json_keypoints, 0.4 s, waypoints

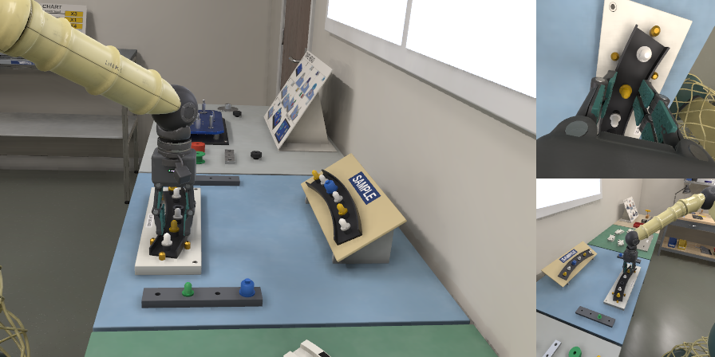R 733 -43 914, 0 -1 -100, -95 -30 0, 40. Camera 1125 -989 1391, -20 92 -35, 97 23 6
{"arm": {"points": [733.1, -41.9, 1034.4, 761.8, -33.7, 914.4, 704.6, -51.5, 914.4]}}

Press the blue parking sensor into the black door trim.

{"arm": {"points": [739.6, -47.3, 1058.1, 768.4, -38.9, 938.1, 711.2, -56.8, 938.1]}}
